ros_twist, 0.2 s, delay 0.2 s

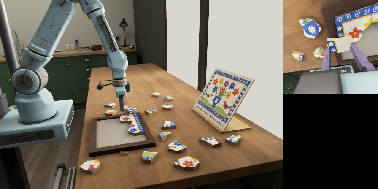R 430 -28 70, 0 0 -100, -5 -100 0, 46. Base. Camera 358 -933 397, 18 94 -30, 98 -20 -5

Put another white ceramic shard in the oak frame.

twist: {linear: {x: -0.006, y: -0.017, z: 0.000}, angular: {x: -0.02, y: 0.00, z: -0.04}}
gripper: {position: 0.036}
cmd_vel: {linear: {x: 0.000, y: 0.000}, angular: {z: 0.00}}
